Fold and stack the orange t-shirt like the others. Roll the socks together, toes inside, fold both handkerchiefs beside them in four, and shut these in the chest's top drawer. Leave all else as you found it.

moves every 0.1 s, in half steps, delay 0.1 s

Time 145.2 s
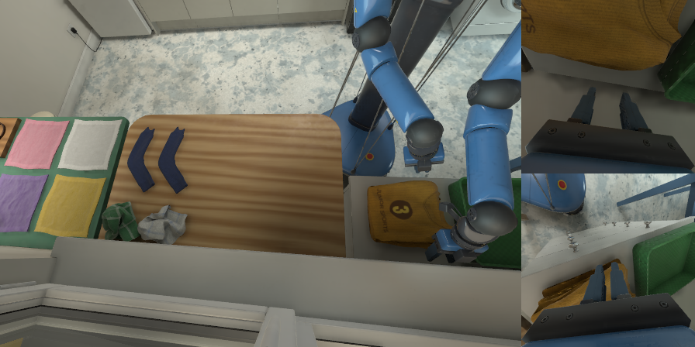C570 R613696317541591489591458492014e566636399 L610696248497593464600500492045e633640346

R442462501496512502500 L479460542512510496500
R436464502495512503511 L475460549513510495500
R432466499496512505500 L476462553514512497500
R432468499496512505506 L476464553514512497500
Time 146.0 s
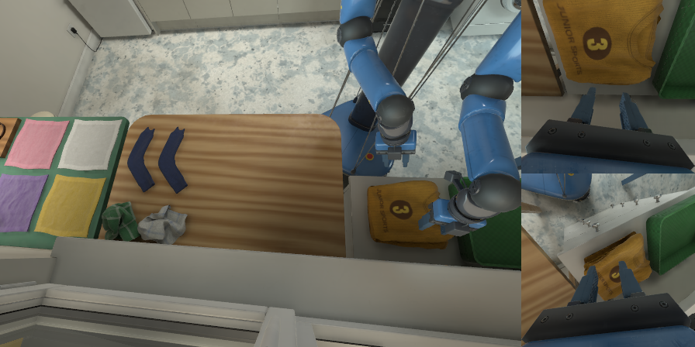C570 R585681317533591476590462479039e557641409 L601679268498598482597497475045e631641351

R466484499498506501500 L489482526506504499500
R479490499 L493490517504502500500
R493496499 L496496506
hold
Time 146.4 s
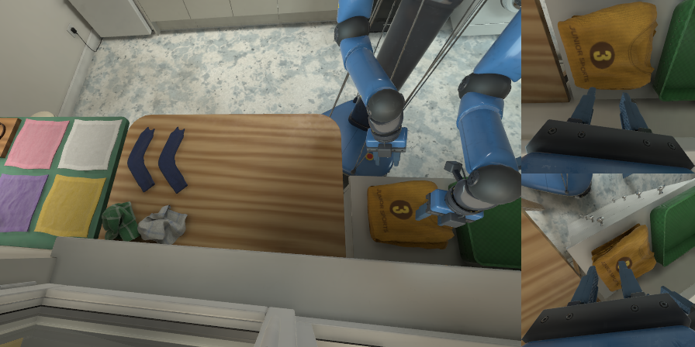C570 R579678317531591474589462476039e556642410 L598676273499599487596497472045e630641351

R500500500 L500500500
hold
R500494500 L500494500
R500482500e500484500 L500482500e500484500
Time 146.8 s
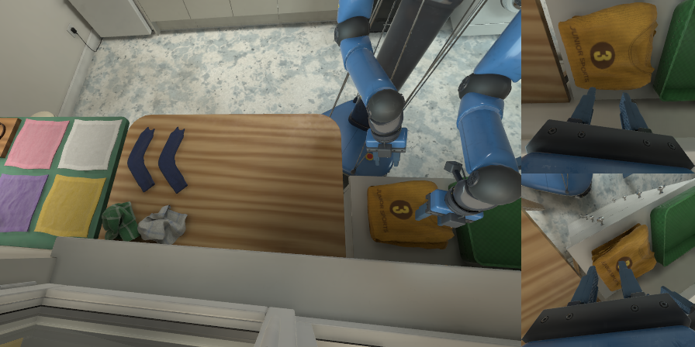C570 R579678317531591474589462476039e556642410 L598676273499599487596498472045e630641351

R500466500e501466502 L500466500e500466500
R500454500e500456500 L501454502e500456500
R501448502e500456500 L501448502e499456498
R501450502e500458500 L501450502e499458498
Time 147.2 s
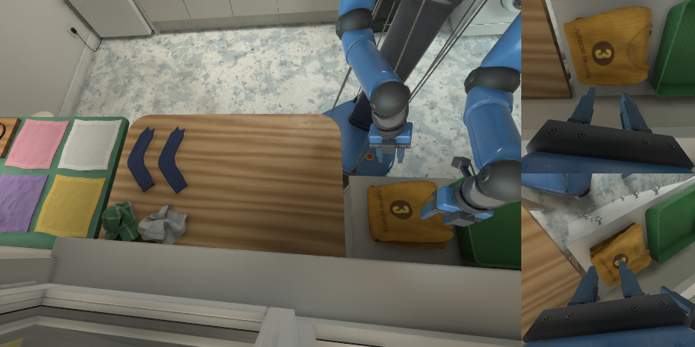C570 R579670317531591474589462476039e556635410 L598668273499599487596498472045e630635351

R500458500e500460500 L500458500e499460498
R500464500e500460500 L500464500e500460500
R500474500e500460504 L499472498e502460504
R500488500 L500488500
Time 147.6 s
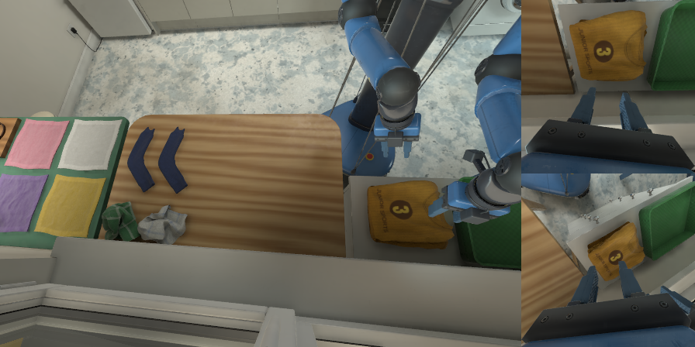C570 R579660317531591473589462476039e556626410 L598659273499599487596498472045e630626351

hold
hold
hold
hold
